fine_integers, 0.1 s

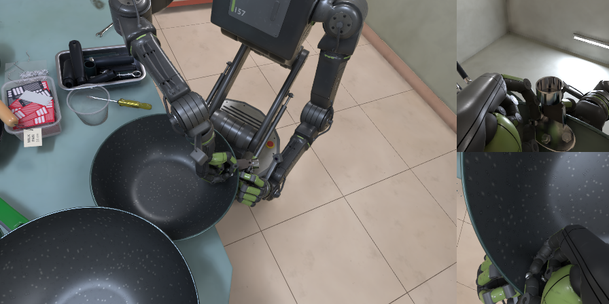R 475 169 81, -42 76 -50, 44 -31 -84, 1, tips 17 34 106, 19 55 107, 6 44 67, -10 42 59, -22 40 54. L 480 171 82, 41 -80 43, -46 -59 -66, 0, tips 11 -38 106, 25 -54 108, 6 -44 74, -9 -41 66, -21 -40 60. Camera 849 244 750, -53 -15 -83, -48 86 16
47515,16852,8119,-19579,-7599,1577,72,1679,3375,10616,1888,5451,10692,642,4443,6662,-1001,4183,5915,-2179,3995,5432,48034,17089,8191,8914,-12831,24543,0,1123,-3814,10551,2491,-5450,10840,619,-4411,7387,-944,-4093,6629,-2143,-3959,5951

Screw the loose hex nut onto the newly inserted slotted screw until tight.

47560,16928,8061,-19574,-7589,1565,0,1665,3549,10447,1887,5385,10747,630,4402,6695,-1006,4191,5881,-2086,4048,5376,47954,16954,8316,8857,-12843,24567,0,772,-3523,10549,2803,-5673,10732,613,-4450,7328,-945,-4095,6551,-2128,-3960,5960
